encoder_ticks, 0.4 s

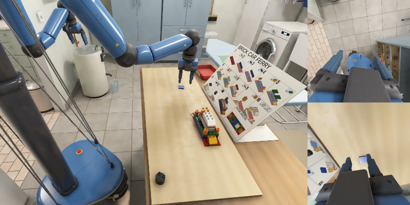R joints 31 25 79 0 -104 120, 512 -470 84, -1 0 -100, -49 87 0, 47. L joints 15 -3 129 0 -114 5, 413 304 159, 21 6 -98, 34 -94 2, 94. Torso joints 781. Base. Camera -226 -781 531, 65 45 -61, 59 -81 2
2395,2329,2943,2046,869,3412,47,2217,2014,3517,2047,753,2109,94,781,0,0,2048

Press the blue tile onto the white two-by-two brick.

2344,2344,2857,2050,945,3480,47,2218,2014,3518,2048,752,2109,94,781,0,0,2048
